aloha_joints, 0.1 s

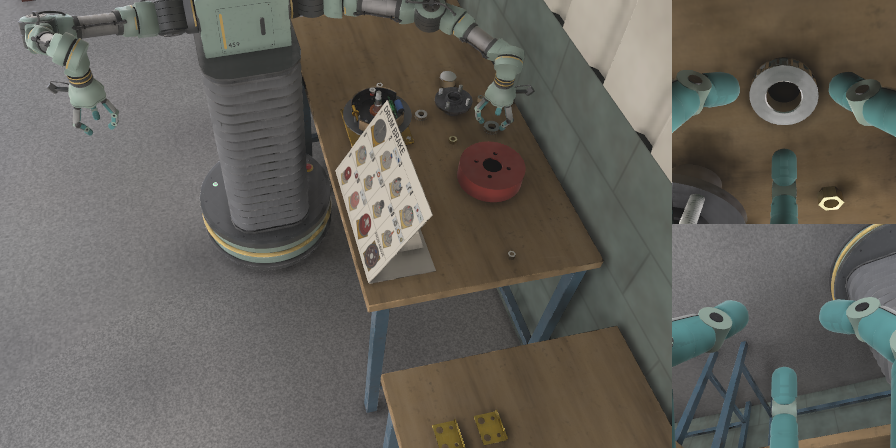R joints 132 75 -109 106 -126 138 29, 379 -449 272, 0 0 -100, -64 77 0, 50, tips 0 -33 147, 29 16 147, -29 17 147. L joints 92 69 -115 37 -99 92 -44, 405 730 45, 0 0 -100, 95 31 0, 61, tips 0 39 146, 33 -19 146, -33 -19 146. Torso joints 336. Base. Camera 1788 -127 1518, -59 14 -80, 24 97 0
[1.614, 1.211, -2.005, 0.638, -1.720, 1.612, -0.773, 0.43, 0.000, 0.039, 0.146, 0.033, -0.019, 0.146, -0.033, -0.019, 0.146, 2.307, 1.308, -1.902, 1.845, -2.207, 2.411, 0.504, 0.35, 0.000, -0.033, 0.147, 0.029, 0.016, 0.147, -0.029, 0.017, 0.147, 0.336, 0.000, 0.000, 0.000]

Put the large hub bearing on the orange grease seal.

[1.514, 1.193, -1.971, 0.604, -1.654, 1.544, -0.768, 0.43, 0.000, 0.039, 0.146, 0.033, -0.020, 0.146, -0.033, -0.019, 0.146, 2.308, 1.309, -1.902, 1.846, -2.207, 2.412, 0.504, 0.35, 0.000, -0.033, 0.147, 0.028, 0.017, 0.147, -0.028, 0.017, 0.147, 0.336, 0.000, 0.000, 0.000]
